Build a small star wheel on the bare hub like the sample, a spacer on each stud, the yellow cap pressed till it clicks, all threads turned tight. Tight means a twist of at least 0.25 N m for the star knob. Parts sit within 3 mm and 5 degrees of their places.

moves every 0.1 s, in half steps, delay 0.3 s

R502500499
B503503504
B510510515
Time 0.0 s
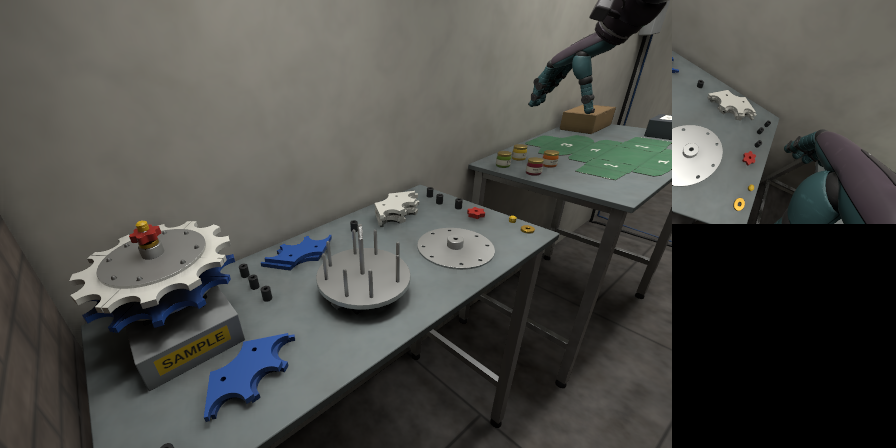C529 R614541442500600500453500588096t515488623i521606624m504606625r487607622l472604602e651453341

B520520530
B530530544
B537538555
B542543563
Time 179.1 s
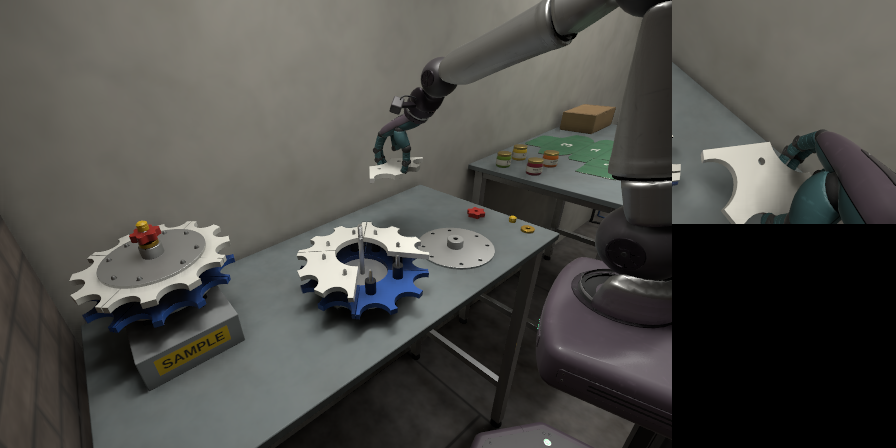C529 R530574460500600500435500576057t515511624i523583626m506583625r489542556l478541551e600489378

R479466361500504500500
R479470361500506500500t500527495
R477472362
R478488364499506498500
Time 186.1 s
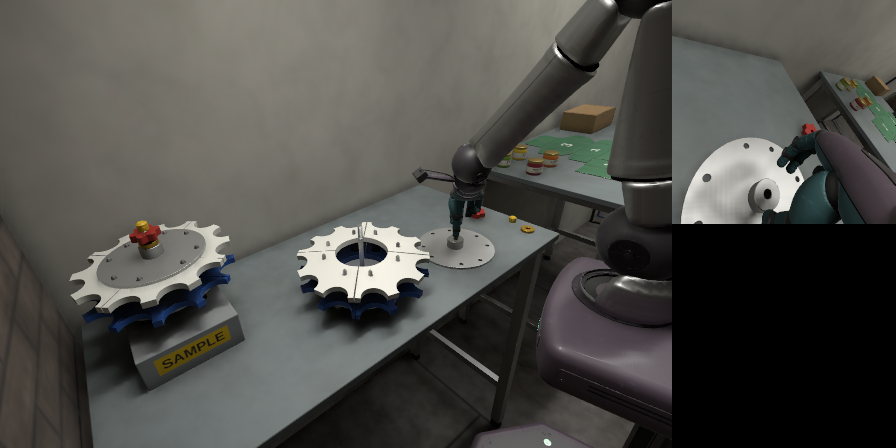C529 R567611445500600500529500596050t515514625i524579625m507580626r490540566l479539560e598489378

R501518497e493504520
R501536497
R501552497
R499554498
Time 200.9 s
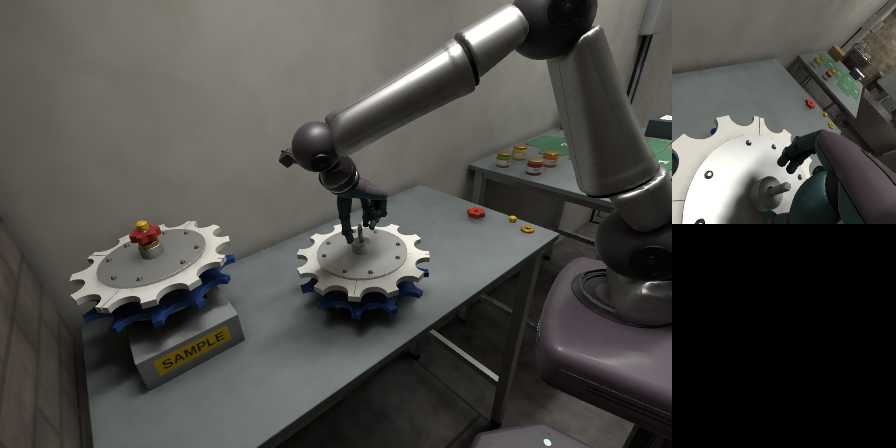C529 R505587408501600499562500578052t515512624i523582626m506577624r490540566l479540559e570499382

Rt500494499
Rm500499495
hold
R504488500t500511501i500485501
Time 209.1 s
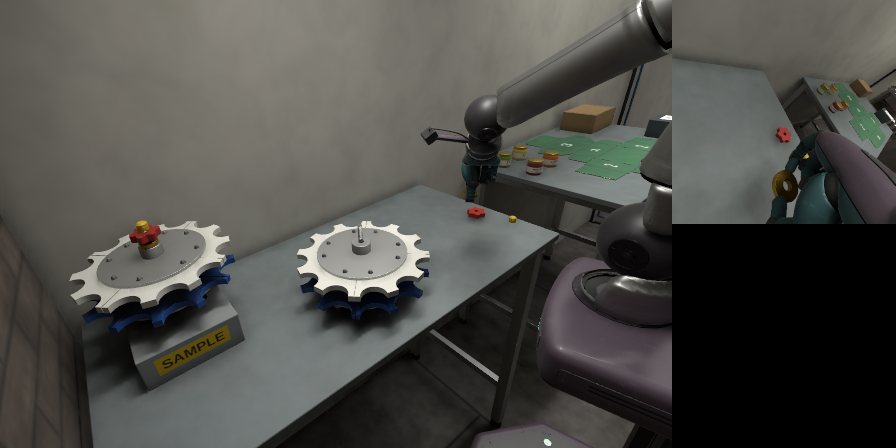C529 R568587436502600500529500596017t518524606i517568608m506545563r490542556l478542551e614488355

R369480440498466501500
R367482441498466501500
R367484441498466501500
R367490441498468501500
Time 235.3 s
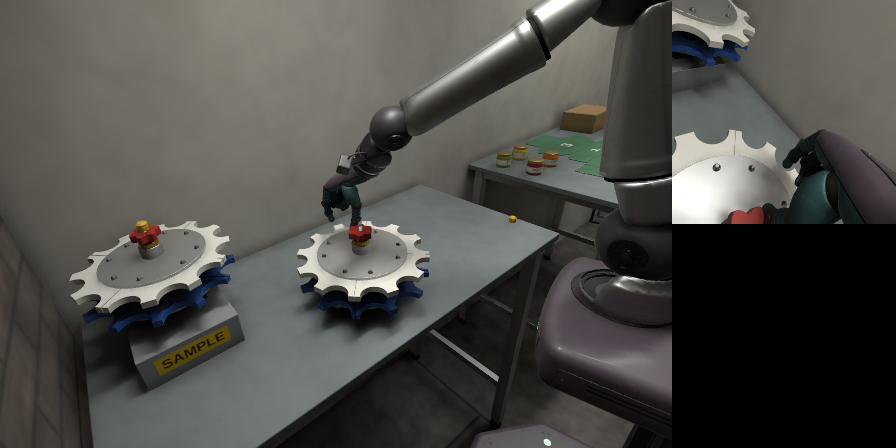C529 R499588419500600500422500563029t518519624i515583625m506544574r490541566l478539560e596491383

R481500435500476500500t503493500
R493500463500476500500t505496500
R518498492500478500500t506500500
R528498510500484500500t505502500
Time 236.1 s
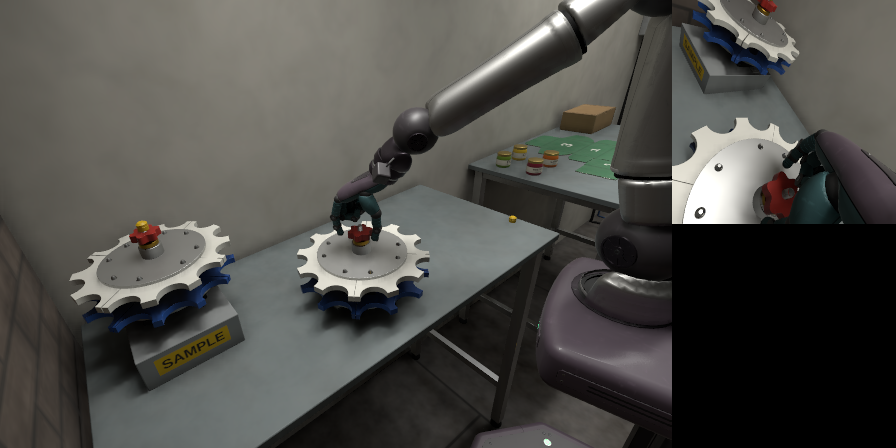C529 R504588407500600501409500541040t515508624i515583625m506544574r490541566l478539560e603489379

hold
R503498501498502501500t500510500i500488500
R503498501498506501500t500511500
R503498501500508500500t500510500i500488500
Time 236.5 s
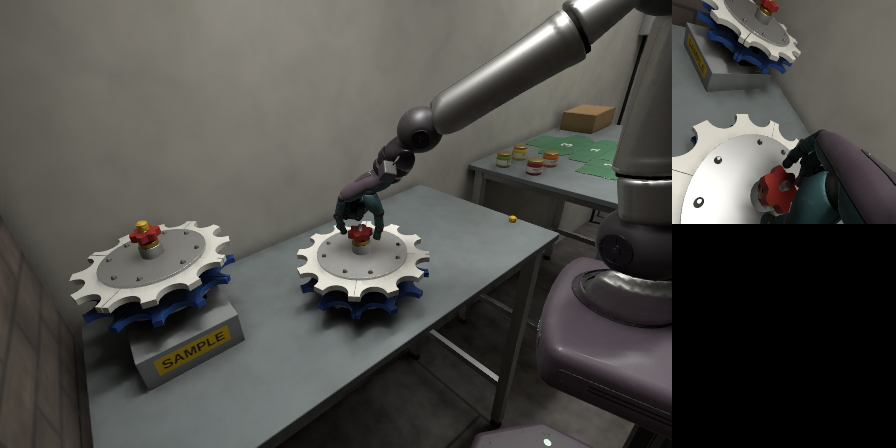C529 R505588407500600500408500539037t515511625i515583625m506544574r490541566l478539560e604489379

R502500499500506500500t500510500i500494500
Rt500502499
Rt502510498i502488497m500500498r500500498l501501498
Rt503517495i503480494m500500497r500500497
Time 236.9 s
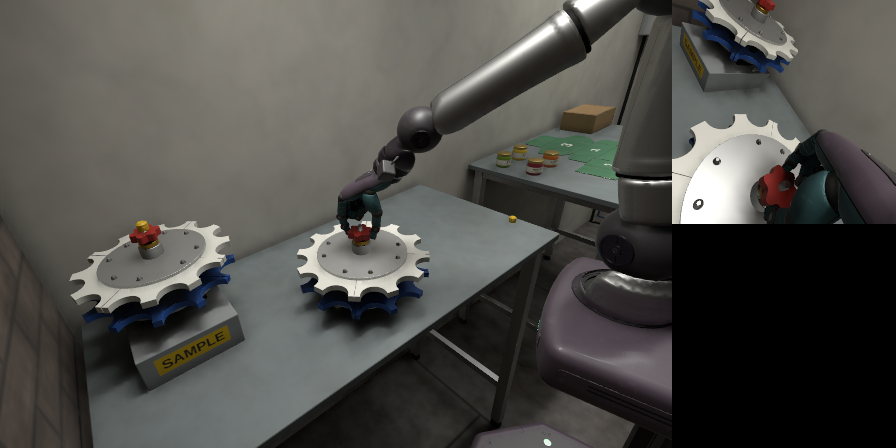C529 R505588408500600500409500542023t515520625i515572626m506543574r490541566l478539560e604489378

Rt503521494i503478493m500500497l501500497
R504500498500514500500t503523494i503478493m500500497r500500497l501500497
R504500498500536500500m500500497r500500497
R504498498500558500500m500500497l500500498
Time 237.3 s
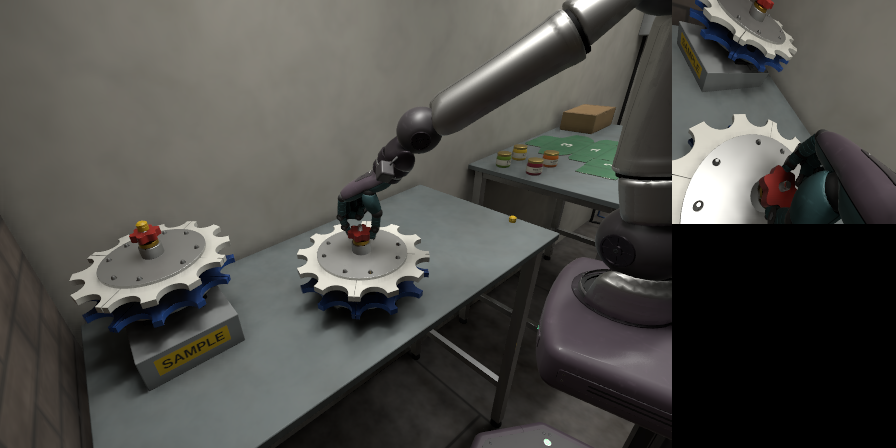C529 R505588408500600500410500543021t515521624i515569625m507544571r490541564l479540558e603489378

R504498498500572500500m500500497r500500497l500500498
R502498499500590500500e465504499
R503498501500608500500t504521495m500500497r500501497l500501498
R503498501503626501500
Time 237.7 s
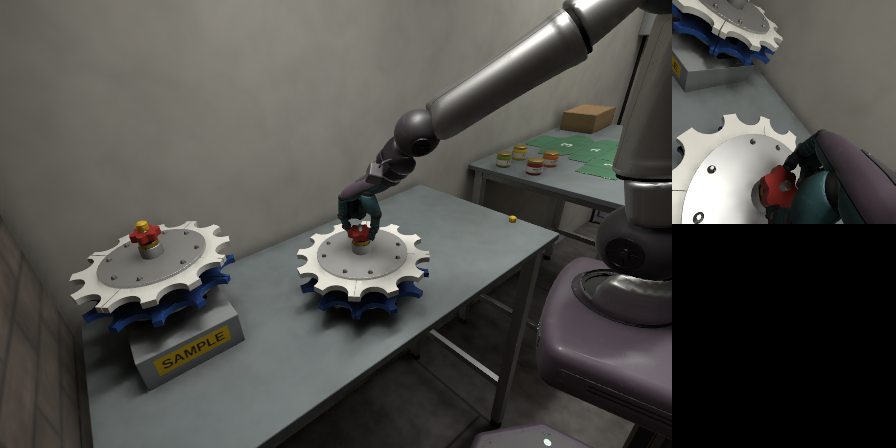C529 R505589407500600499419501559020t514522624i515570625m507544568r490540561l479539555e602489375

R502498499503640501500
R502498499503638501500m500501498r500501498l500501498
R502498499502620499500
R502498499502600499500
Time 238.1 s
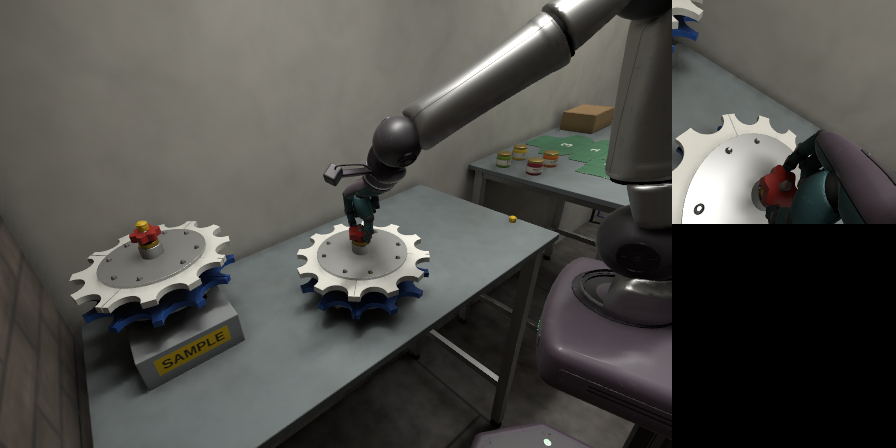C529 R506589408500600499465501594020t514522624i515570625m507544565r490541558l479540553e595490376

R502498499501586497500t507522495r499501499l500501500
R502498499499580498500
R502498499500578500500t510522495e442532523
R502498499500570500500
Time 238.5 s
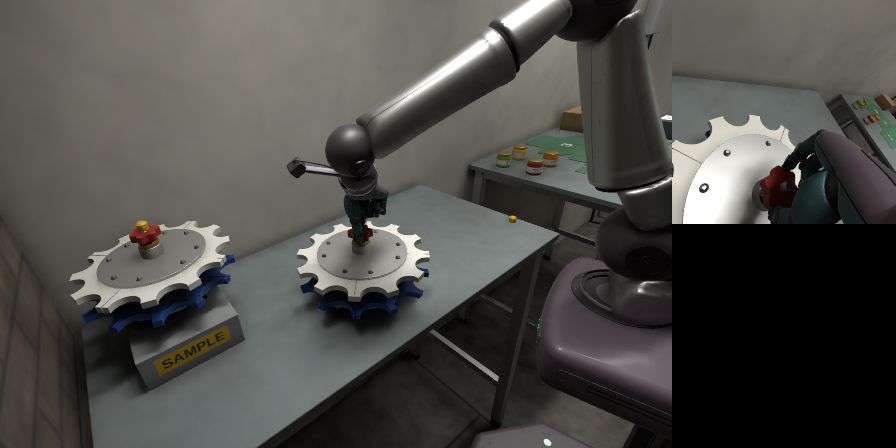C529 R506589408499600500528500596021t511522624i516570625m507545563r490542556l478541551e580494380

R502498499500556500500t512522495
R501498497500542500500
R501498497498534501500t514522495
R502498499498530501500
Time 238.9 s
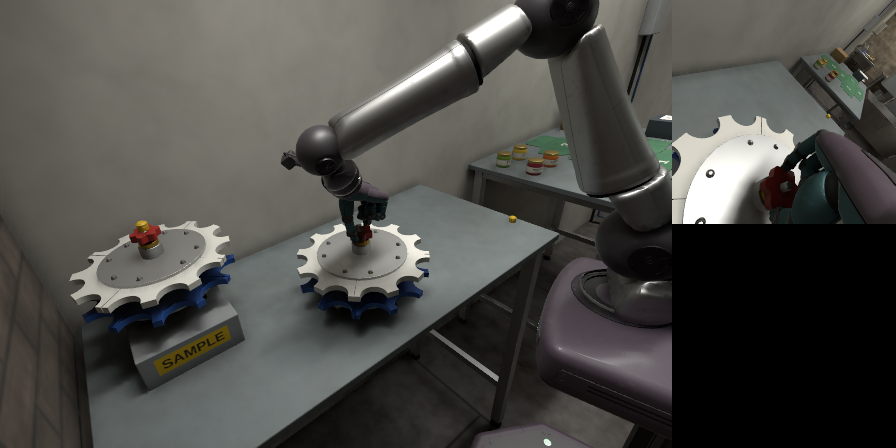C529 R506589408500600501564500577021t509522624i517570625m507545563r490543556l478542551e571499383

R502498499498530501500t516522494
R500498500498528501500
R503498501500500500500
hold
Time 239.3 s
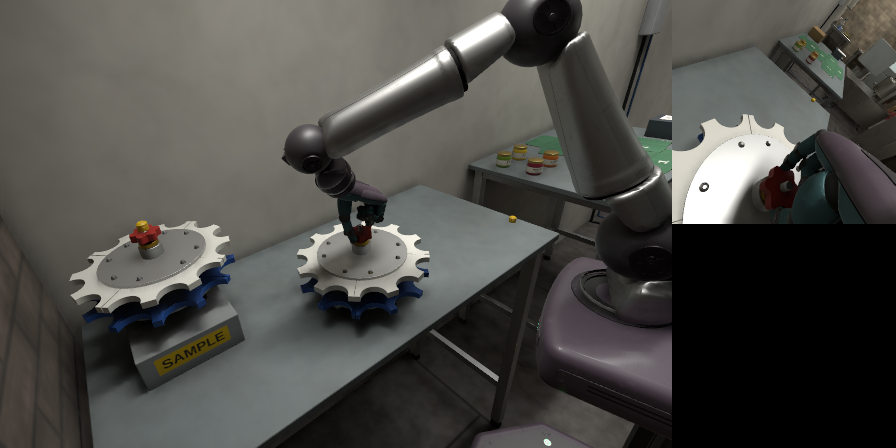C529 R506589408500600501576500565021t509522624i517570625m507545563r490543556l478542551e567501384

hold
hold
hold
Rt512521495i501479494
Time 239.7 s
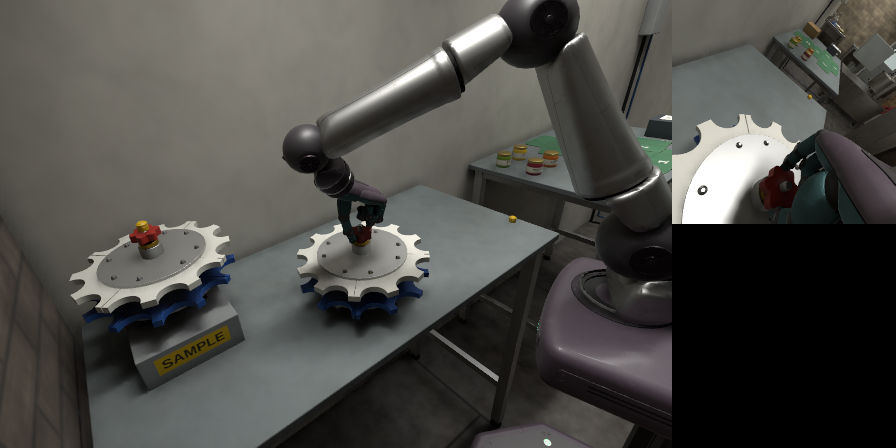C529 R506589407500600501577499564021t511521624i517570625m507545563r490543556l478542551e567502384

Rt507509499i500491498
Rt500499500i500501500
Rt500497500i500503500
Rt501496500i500504500
Rt503491500i500510500m500499504r500498502l500499501
Rt504492500i499509500m500500506r500498506l501498505
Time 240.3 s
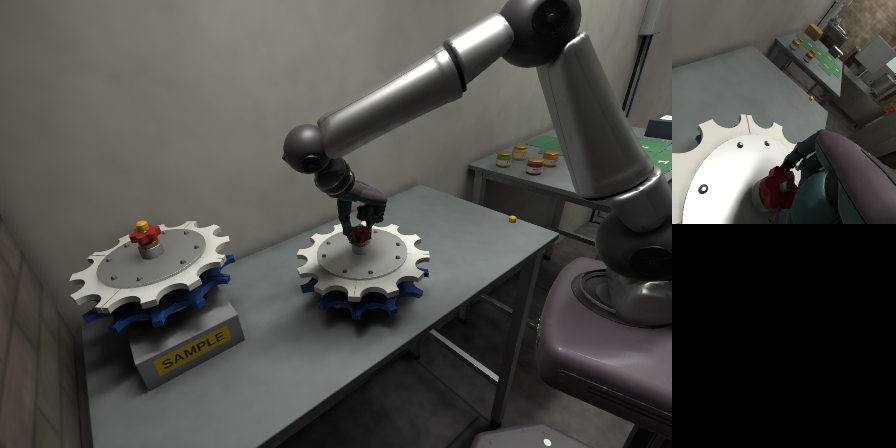C529 R506588408500600501577499564023t510520624i517571626m507545563r490543556l478542551e567501384

Rt504495500i499506500m500500506r500500505l500499503
Rt502499500m500500506r500500503l501498505
Ri499500500m500499505r500500502l501499504
Rr500500502
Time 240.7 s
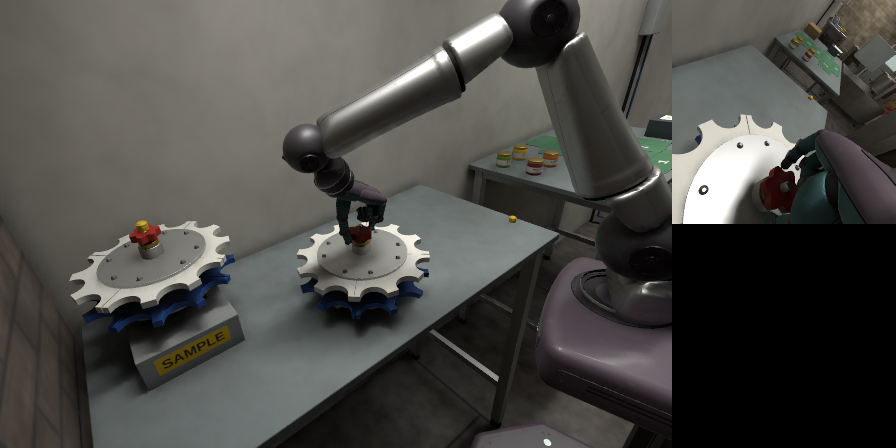C529 R506588408500600501577500563036t513512624i516581626m507544568r490541560l478540554e567501384

Rm500500502r500500502
Rr500500502l500500502
Rr500500502
Rr500500502
R502482499
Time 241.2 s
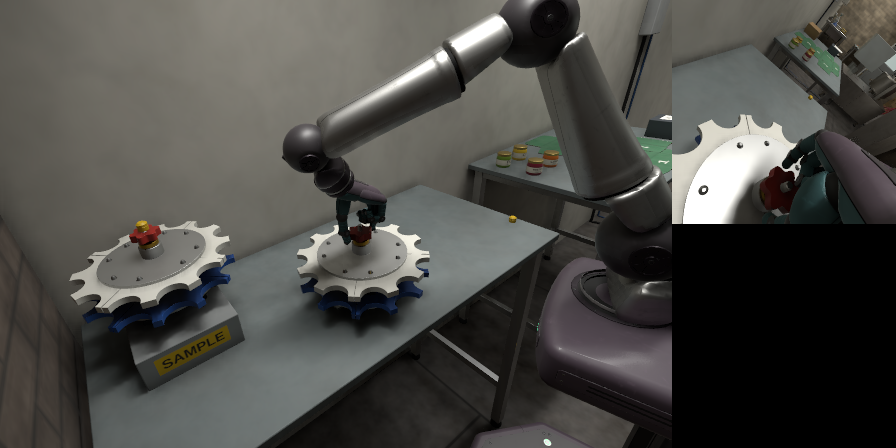C529 R506588408500600501577500563036t514511624i515582626m507544574r490541564l479539559e567501384

R504458500t501503501i500498500r500499501
R521434509500498500500t501512501i500488500
R546424525500496500500
R577446545500496500500t500503500i500496500
R602484561500494500500t500507498i501493498r500500499l500500499
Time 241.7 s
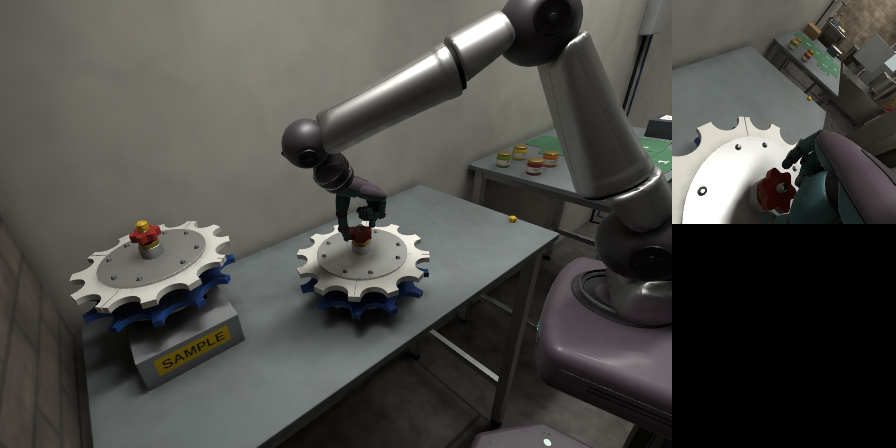C529 R506585408500600501577500563034t515513624i515580626m507544574r490541566l478539560e567501383

R617518568500494500500t500501499i500498499r501500500
R624536571500494500500t500509498i500491498m500500499r500500499
R626542572500494500500t501514497i501486497m500500497r500500497l501500497
R626544572500494500500t501519495i502482495
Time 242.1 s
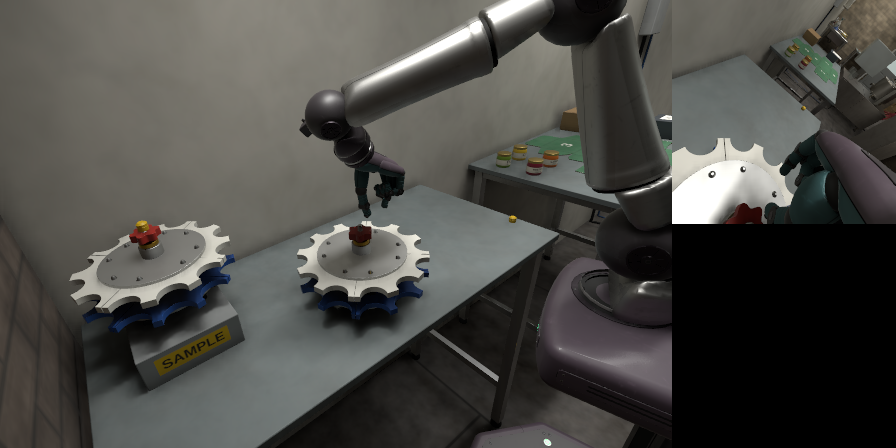C529 R517578415500600501576500565018t515523624i516569625m507544574r490540565l478539559e578495381

R628544571500494500500t499495502i499506502m499500502r500500502l500500501
R629542573500494500500t499489503m499500502r500500502l500500502
R629542573500494500500m500500502r500500502
R626542572500494500500m500500501r500500501l500500501
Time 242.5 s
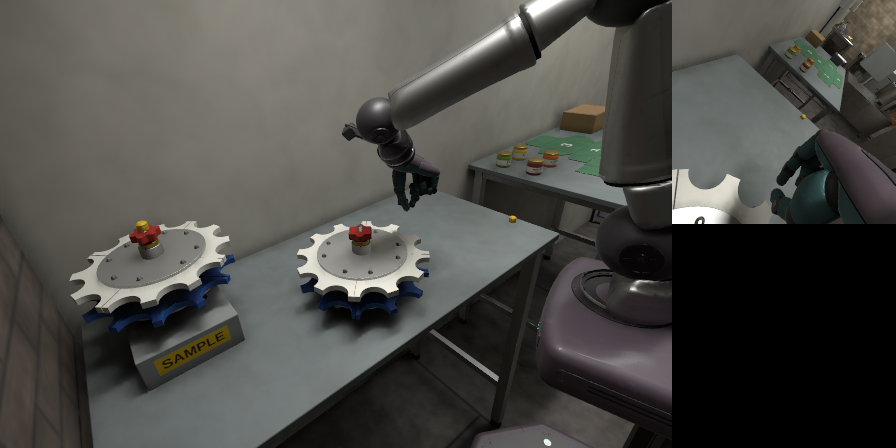C529 R537585426500600500573500568000t516539621i517554621m507544571r490540563l479539557e590491378

R626542572502494499500
R626542572502494499500
R626542572
R626544572500494500500e518500515
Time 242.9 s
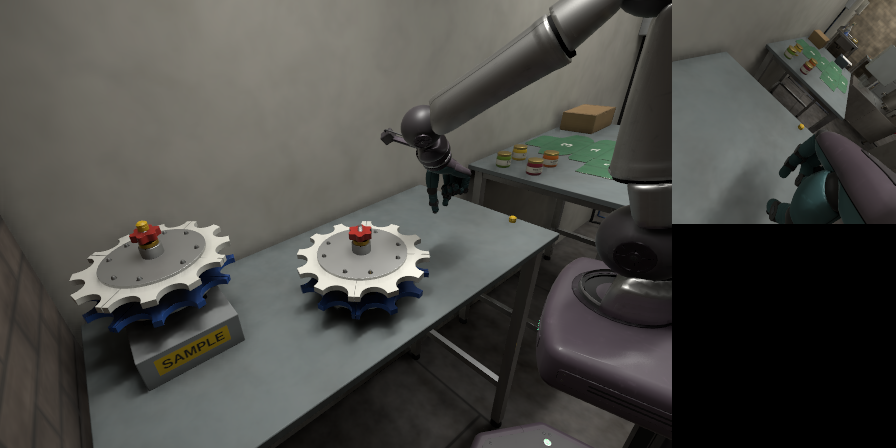C529 R556592438500600500571500571015t515525624i515568625m506544574r490540566l478539559e597489375

R626544572500494500500
R628544571501494502500
R626542572503494501500
R625542570502494499500
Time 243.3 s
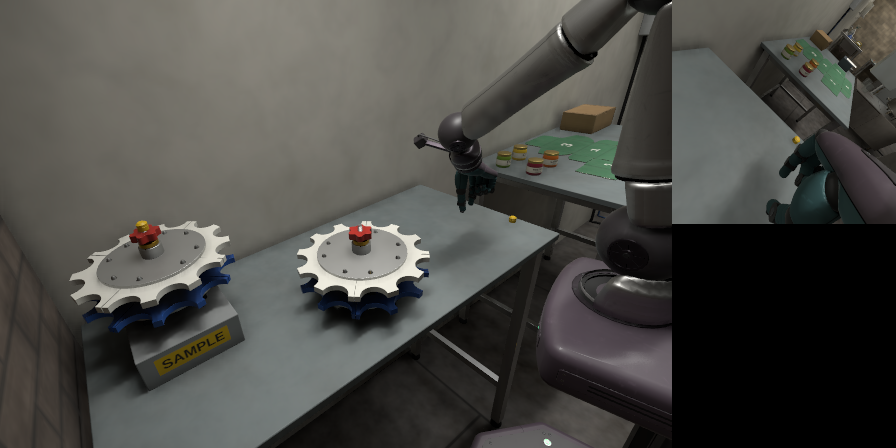C529 R576599450500600500569500573016t515525624i515568625m506544574r490540566l478539560e600489375

R625542570502494499500
R626540572
R613534565502496499500
R596526555
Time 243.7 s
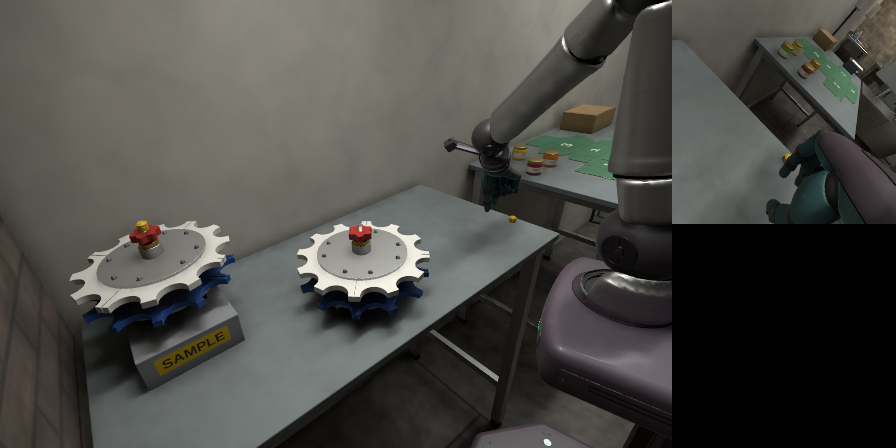C529 R596606462500600500566500575016t515525624i515568625m506544574r490540566l478539560e602490381

R566516537
hold
hold
hold
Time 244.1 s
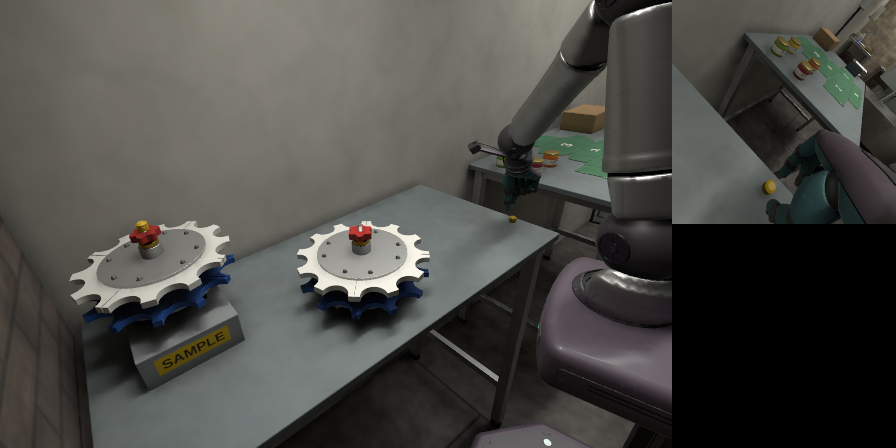C529 R613612472500600500564500577016t515525624i515568625m506544574r490540566l478539560e602492390

R502498499500500500500
hold
hold
hold
R499520498500498500500e501506518
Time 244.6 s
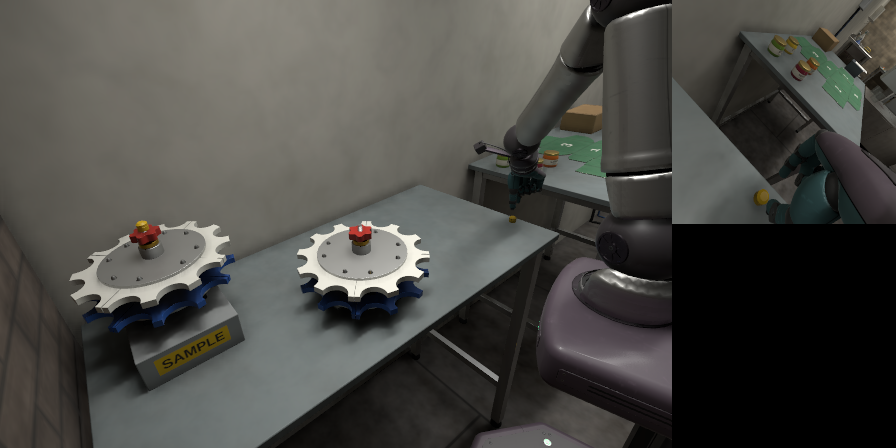C529 R616612474500600501564500577016t515525624i515568625m506544574r490540566l478539560e603493393

R498542496
R498560496
R496562497
R499546498
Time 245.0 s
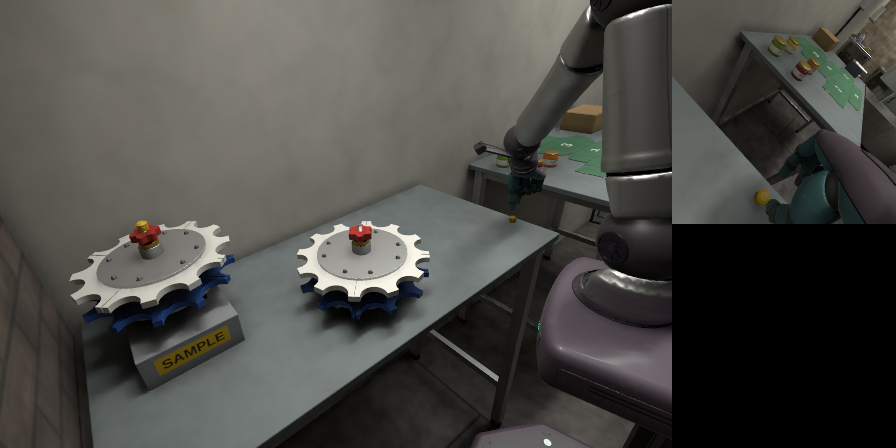C529 R616613474500600501564500577016t515525624i515568625m506544574r490540566l478539560e603493393

R499530498t500505500i500495500
hold
Rt500505500i500495500
Rt500504500i501494500
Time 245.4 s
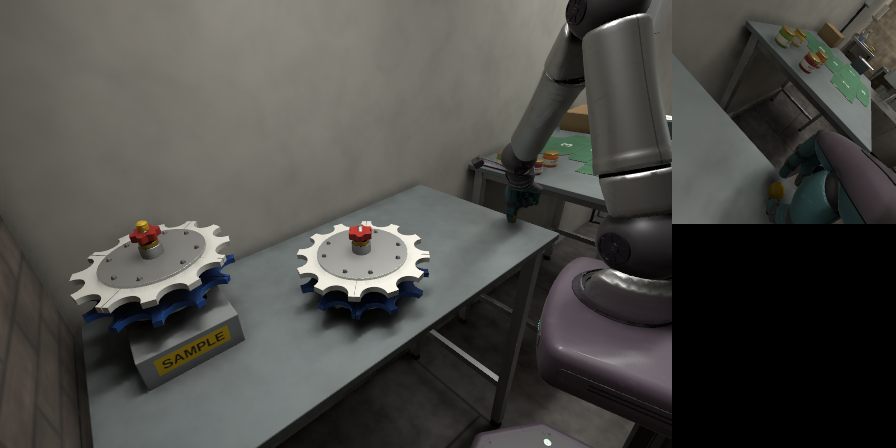C529 R616622473500600500563500577016t515525624i515568625m506544574r490540566l478539560e600497401

Rt500504500i501495500
Rt500501500
Rt500505498i500495498m500500499
Rt501510497i501490496m500500497r500500497l501500497
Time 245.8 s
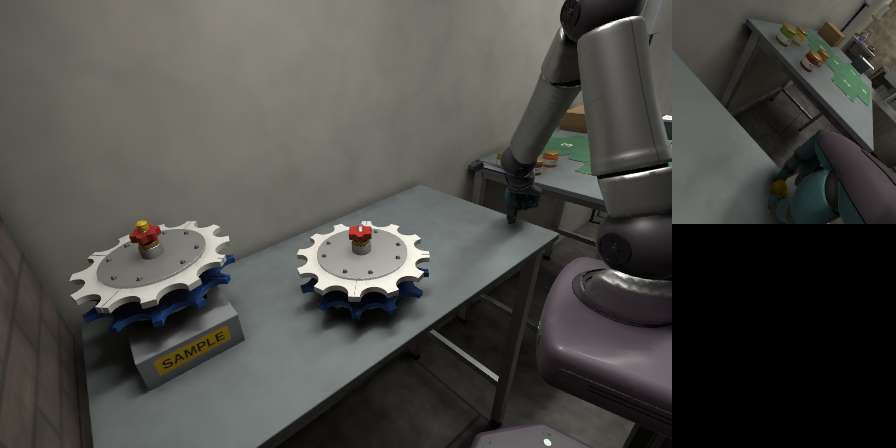C529 R616624473500600500563500577007t515531624i516562626m506544574r490540566l478539560e598498402

Rt501515495i502487495
Rm500500497r500500497
Rm500500497r500500497l501501497
Rt502513496m500500497r500500497
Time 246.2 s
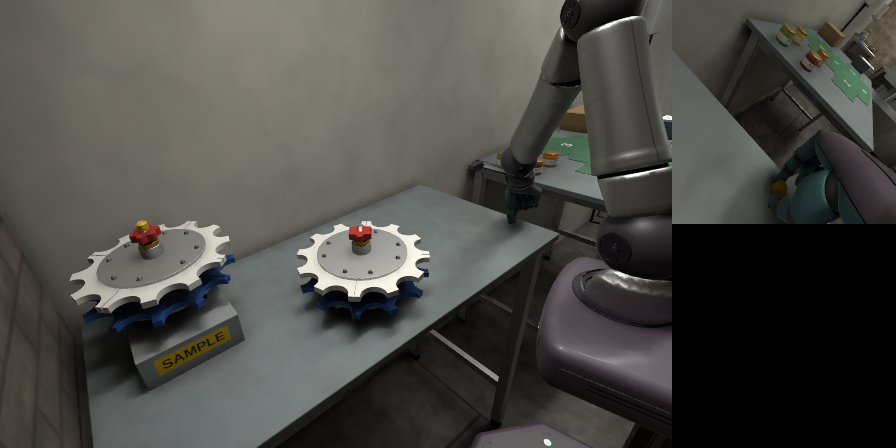C529 R616624473500600500563500577006t515531624i516560625m506544573r490540564l479539558e598498402

Ri502487496m500500497r500500497
R499496498m500500497r500500497l500500498
R498496496
Rm500500497r500501497l500500498
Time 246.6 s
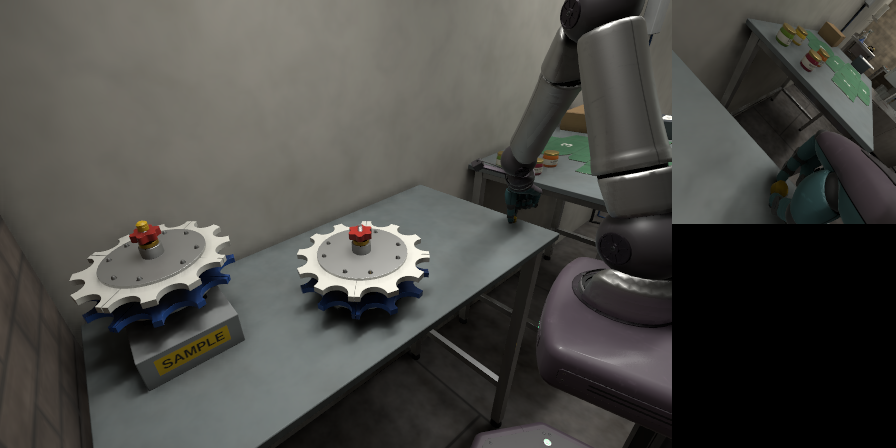C529 R616624473500600500563500577005t515532624i516560625m506544569r490540561l479540555e598498402

hold
Rm500500497l500501499
hold
Rm500501498r499501499l500501499
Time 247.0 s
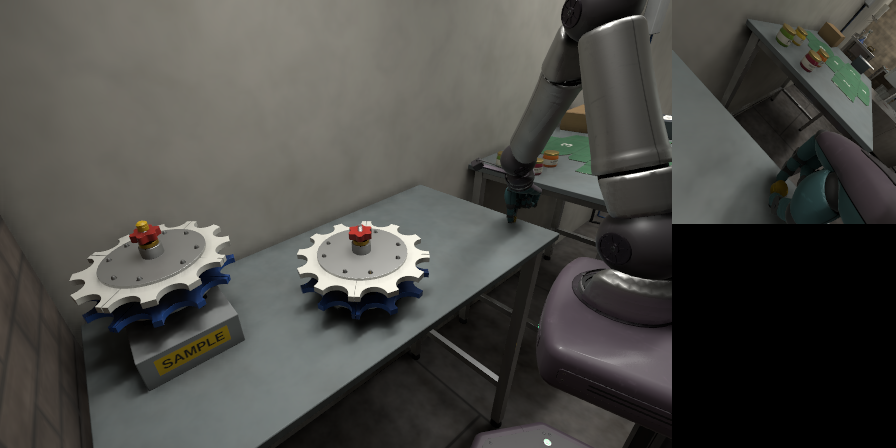C529 R616623473500600500563500577005t515532624i516560625m506544566r490540558l479540553e599497402

R502486499
R501462497500498500500
R492428493500496500500r500502499
R475398484500490500500
R453384469500484500500
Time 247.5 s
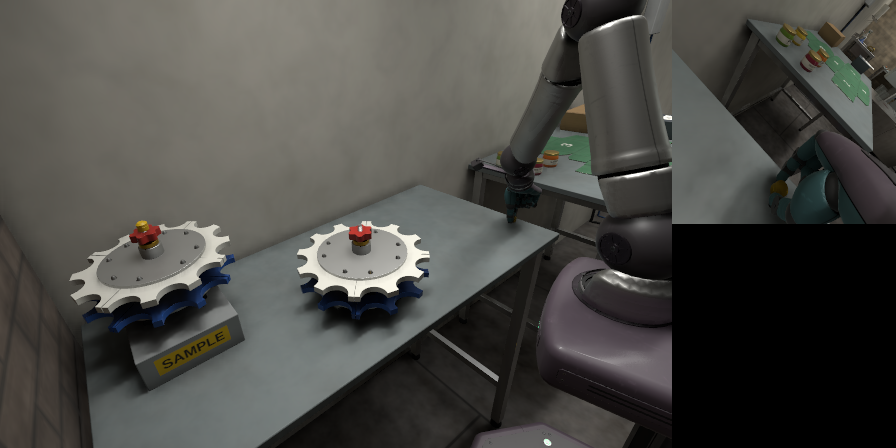C529 R616623473500600500563500577005t515532624i516560625m506545563r490541556l478541551e599497401

R429384454500478500500
R409396443498476501500
R395412437498474501500
R385428431498472501500
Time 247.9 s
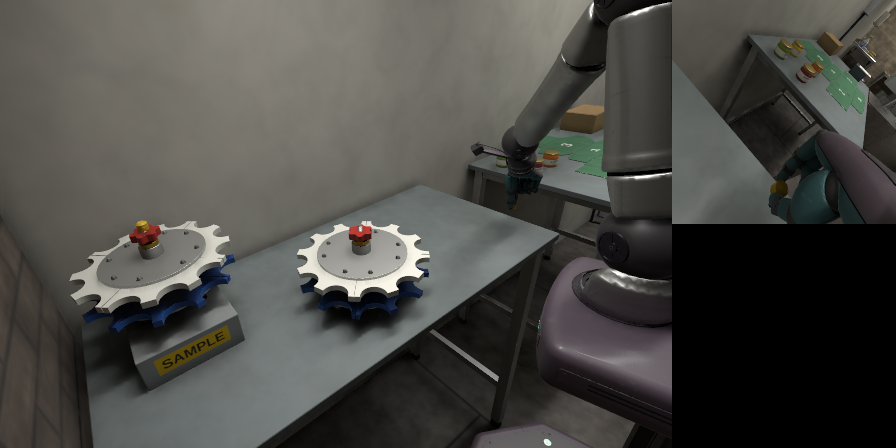C529 R613610471500600501560500580005t515532624i516560625m506545563r490543556l478541551e603492389

R381440428500470500500
R377450426500470500500
R376458424500470500500
R374466423498470501500
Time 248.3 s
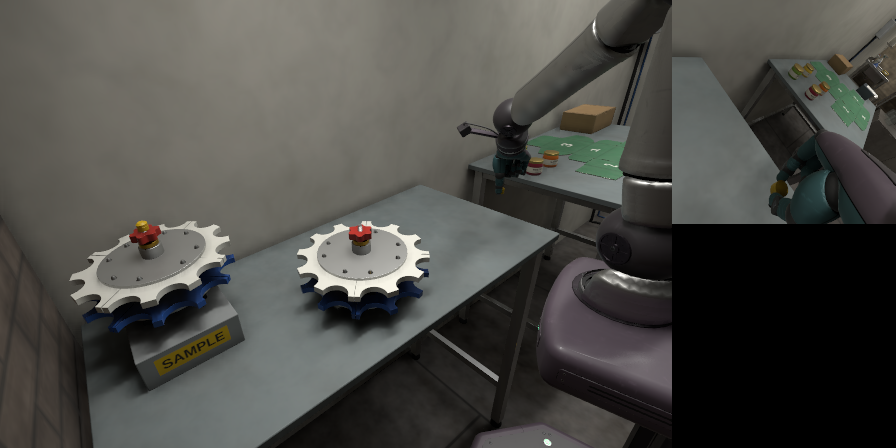C529 R597594462500600500549500587005t515532624i516560625m506545563r490543556l478541551e607488370

R372470424498470501500
R371474423498470501500
R371476423498472501500
R371478423498472501500
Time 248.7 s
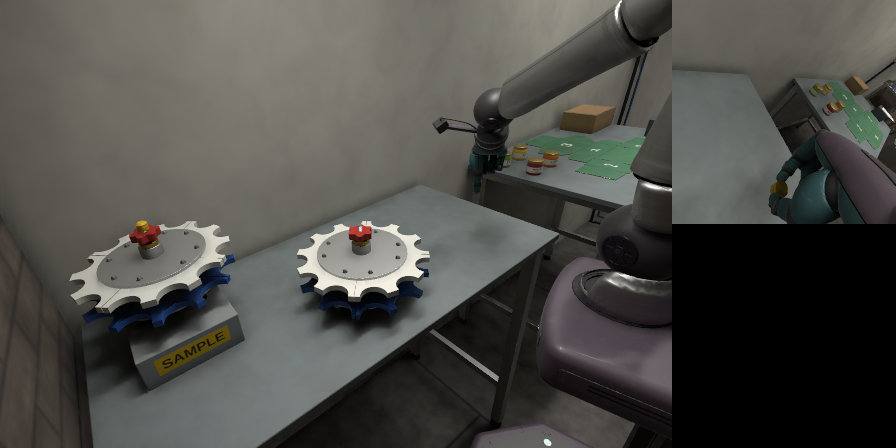C529 R577587450500600501533499594005t515532624i516560625m506545563r490543556l478541551e610487360

R371478423498472501500
R371480423498470501500
R370482421500470500500
R371482423500472500500t503513496l500501500
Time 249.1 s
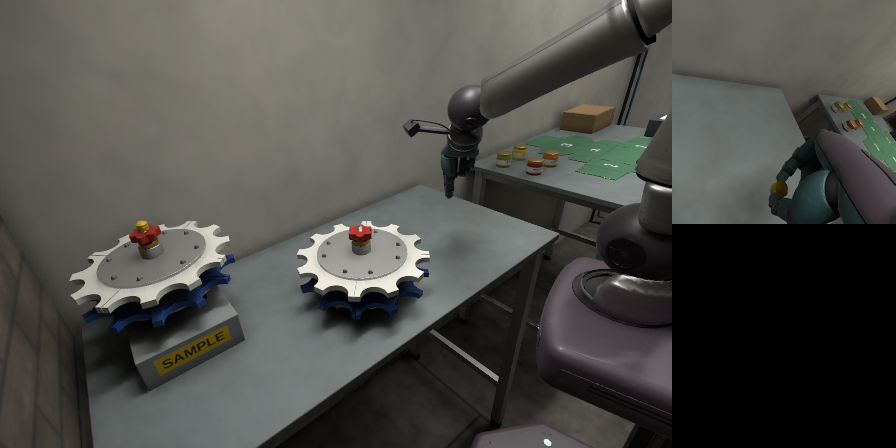C529 R556583438500600500518500598005t515532624i516560625m506545563r490543556l478541551e611487358

R370484421500472500500
R371484423499472503500
R371488423499472503500
R381492428499476503500e441512555
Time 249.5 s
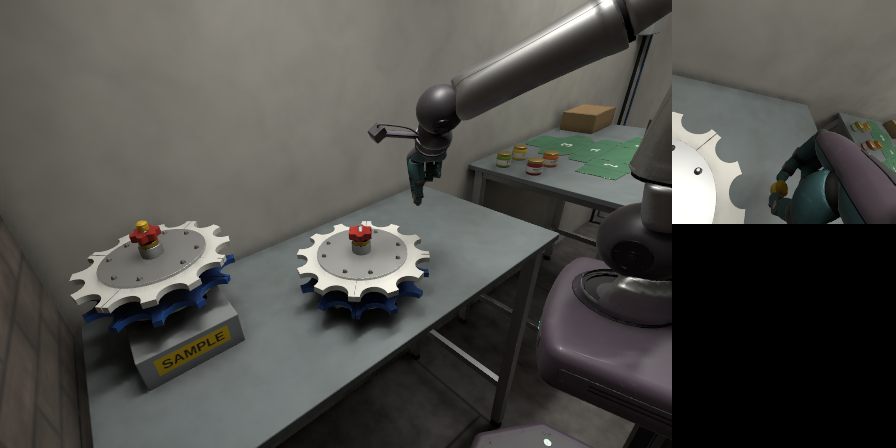C529 R535580425500600500502500600005t516532624i516560625m506545563r490543556l478542551e608487363

R400496438500482500500
R429500457500488500500
R461500476
R484500488
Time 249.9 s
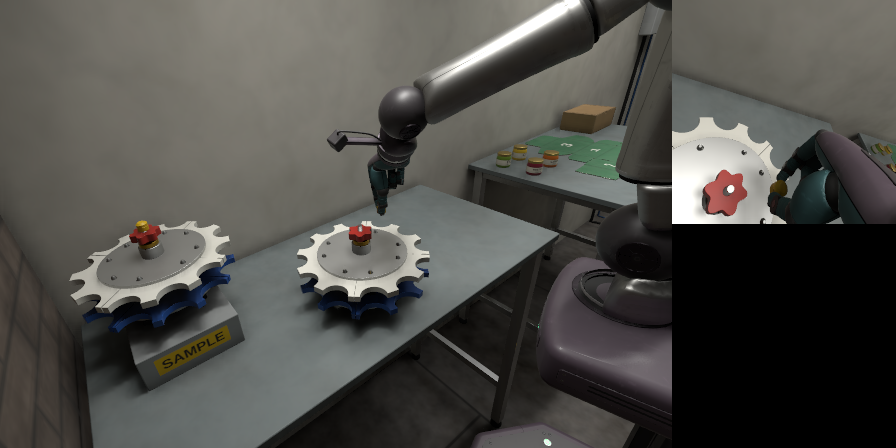C529 R514578413500600500487500599005t517532624i516560625m506545563r490543556l478542551e600488371

R498498496
hold
hold
hold
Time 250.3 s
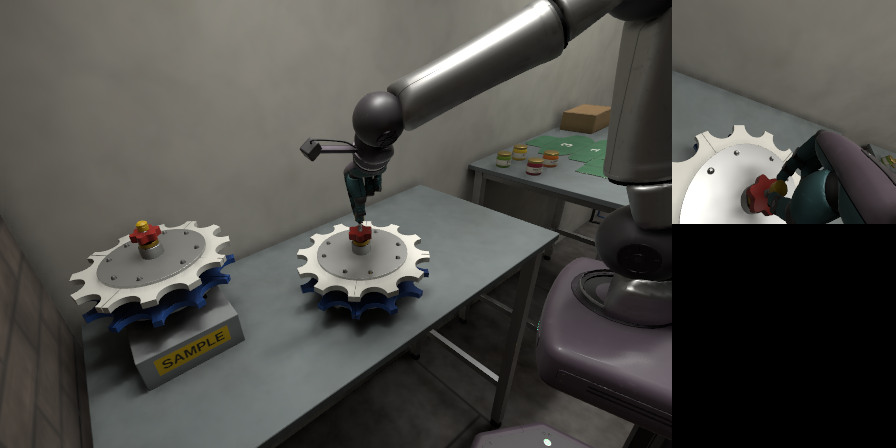C529 R505578407500600500482500598005t517532624i516560625m506545563r490543556l478542551e594490376

hold
R504498503
R506498503t500513496
hold
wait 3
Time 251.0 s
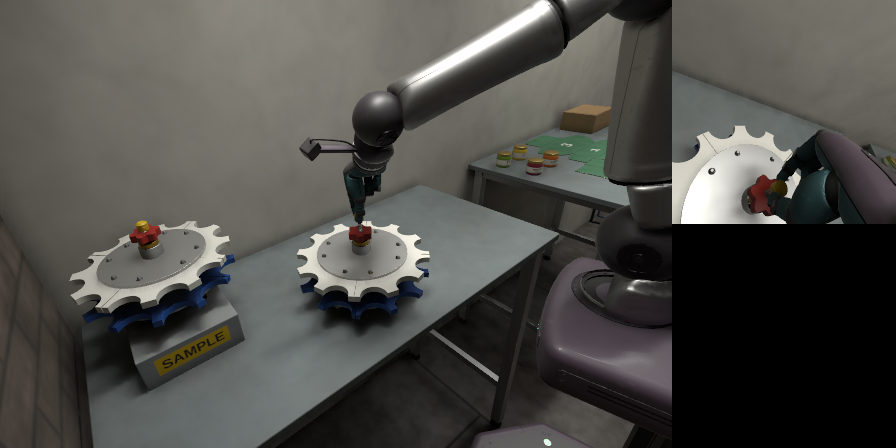C529 R505578407500600500482500598005t516532624i516560625m506545563r490543556l478542551e594490376

R502504499
R500508500
R500514500
R500516500
R502518499
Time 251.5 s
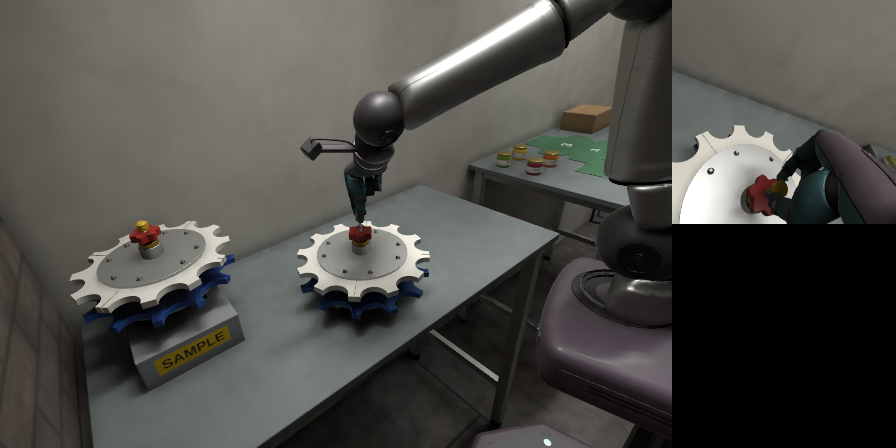C529 R505578407500600500482500598005t516532624i516560625m506545563r490543556l478542551e594490376

R502518499
hold
R504508500
hold
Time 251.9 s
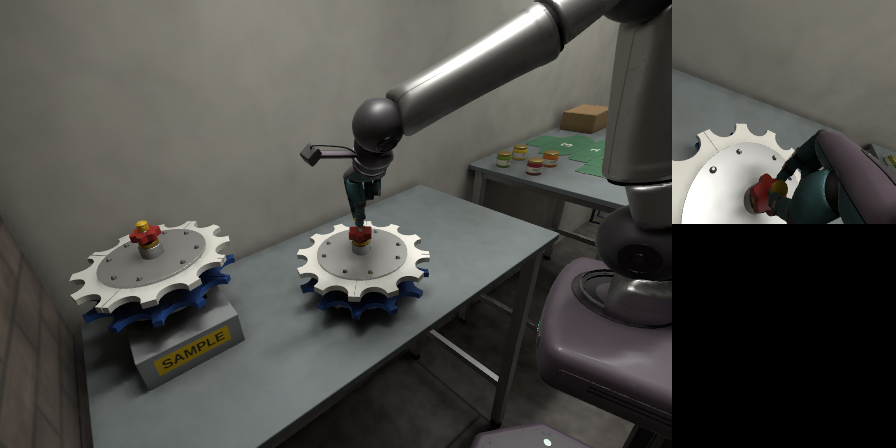C529 R505581407500600500482500598005t516532624i516560625m506545563r490543556l478542551e593490377

hold
hold
Rt501509498i501490497
R502498499t500503499i500496499
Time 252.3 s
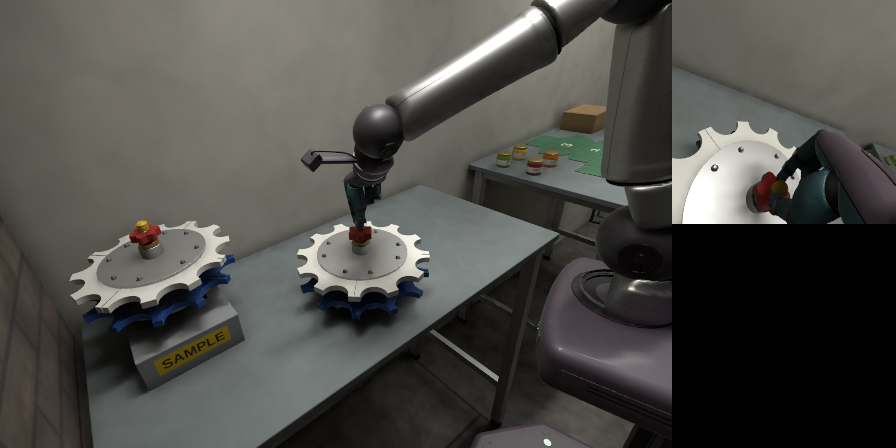C529 R505582407500600500482500598005t515532624i516560625m506545563r490543556l478542551e592490377

R502496499t500499500i500501500
Rt500497500i500503500
Rt500495500i500505500
Rt500494500i500507499m500498503r500498504l501498503
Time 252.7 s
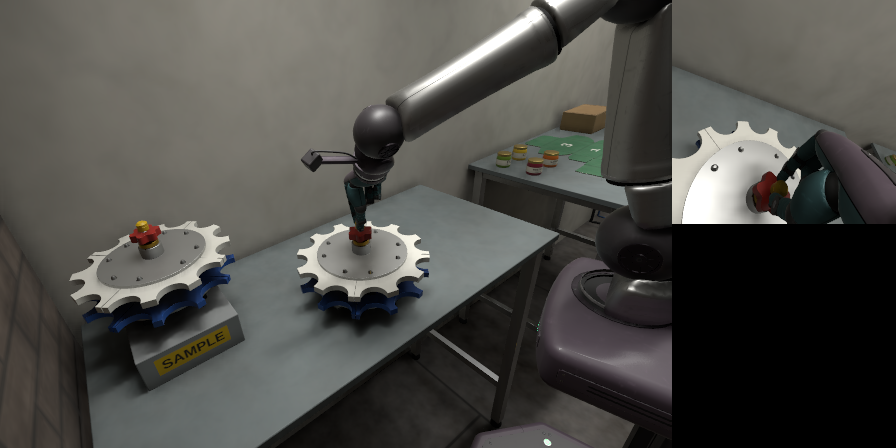C529 R505582407500600500482500598006t515532624i515561626m506545563r490543556l478542551e592490377

Rt500497500i500505500m500499504l500499503
Rm500499509r500498507l500499504
Rm500499507r500500504l500499502
Rm500500503r500500503l501498504
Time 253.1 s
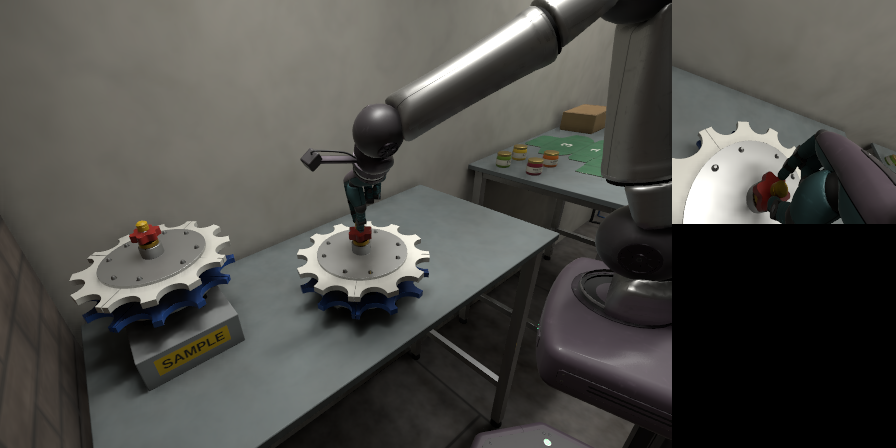C529 R505582407500600500482500598013t515527624i516566625m506545563r490543556l478542551e592490377

Rt500499501m500500502r500500502l501499504
Ri499499500m500500502r500500502
R503496501m500500502r500500502
R503486501m500501502r500500502l500500501
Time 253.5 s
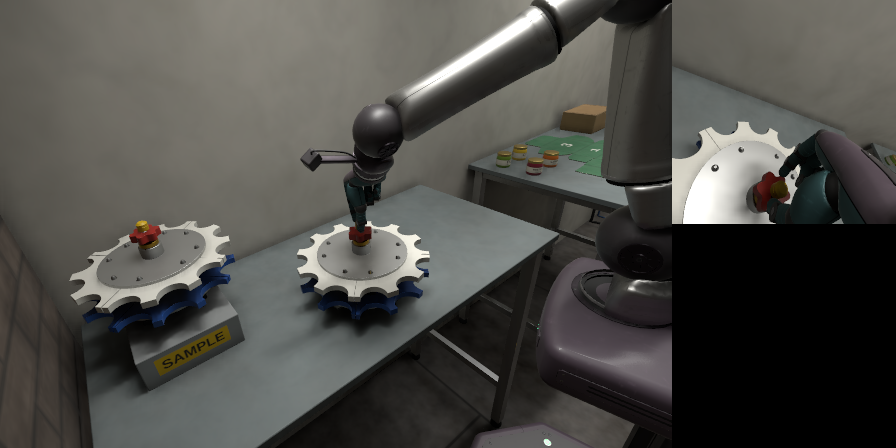C529 R505582407500600500482500598015t515526624i516569626m506543572r490541563l478540556e592490377

R504474498
R509470488r500499501
R514474476
R516484471
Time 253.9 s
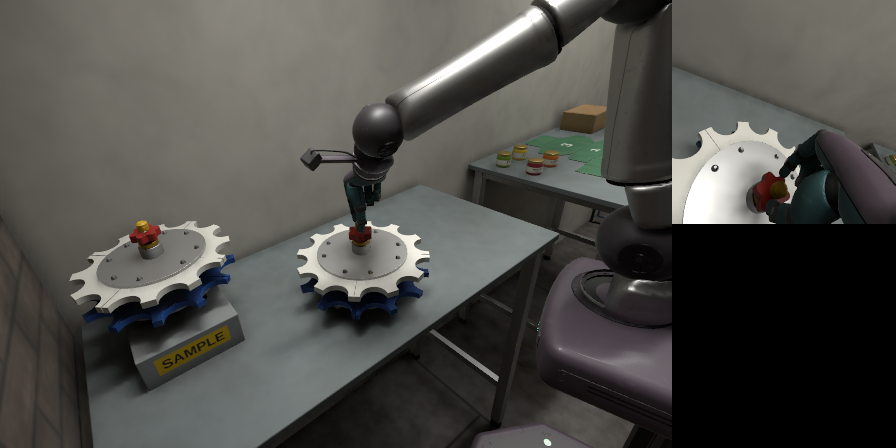C529 R505582407500600500482500598016t515525625i515568626m507543573r490541565l479539559e592490377

R514494472
R510504481
R506512490
R504516495
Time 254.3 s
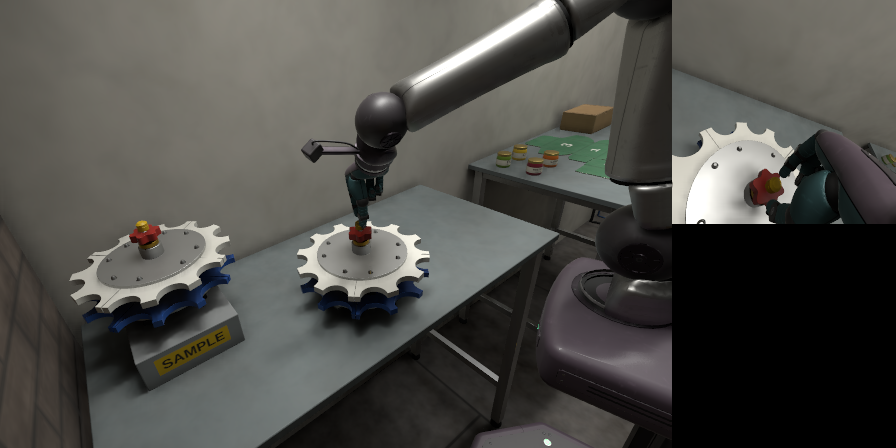C529 R506578404500600500482500598016t515525625i515568626m507544574r490540566l478539559e595489374

R503518501
R504522500
R504528500
R504528498
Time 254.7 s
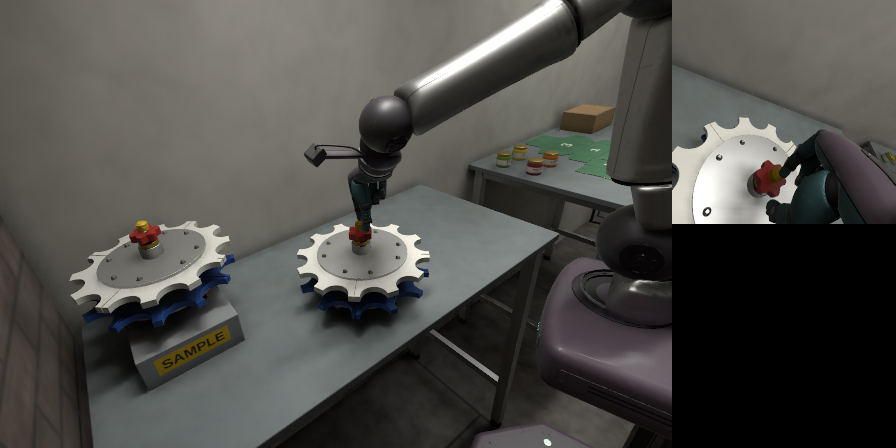C529 R507579402500600501482499598016t515525625i515568626m507544574r490540566l478539559e595489374

Ri500502500
hold
Ri501501501
hold
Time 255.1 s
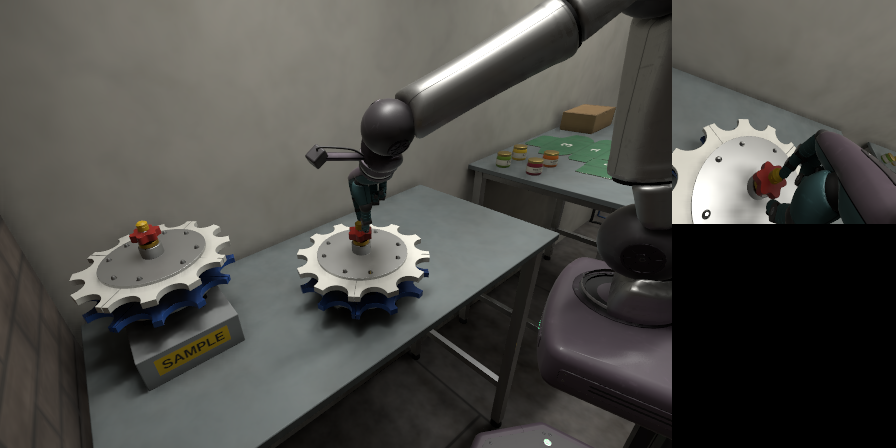C529 R507579402499600502482498598016t515525625i515568625m507544574r490540566l478539559e595489374

Ri501501502
R504514498
R504496498
R504474498t500488499i500515501
R504448498t500484499i500522500
